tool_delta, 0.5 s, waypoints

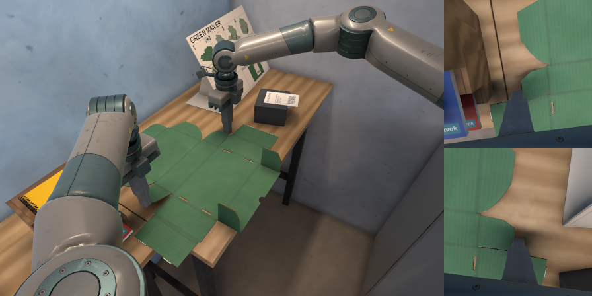R 0 562 708, 0 100 1, 56 -1 83, 0. L -210 531 395, 0 100 0, 55 0 83, 0. Base. Camera 574, -2 67 74, 100 3 0

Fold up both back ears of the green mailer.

R500498500501500500500 L494600490475499500501 B500500500
